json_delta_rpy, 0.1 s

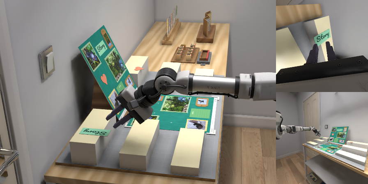R 1015 212 140, 74 -14 -65, 64 -12 76, 24. Base. Camera 870 1349 746, 5 -91 -41, -100 -4 -3

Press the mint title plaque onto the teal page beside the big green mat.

{"arm": {"position": {"x": 1.0, "y": -0.3, "z": -4.3}, "rotation": {"roll": -0.1, "pitch": -1.3, "yaw": 0.0}}}
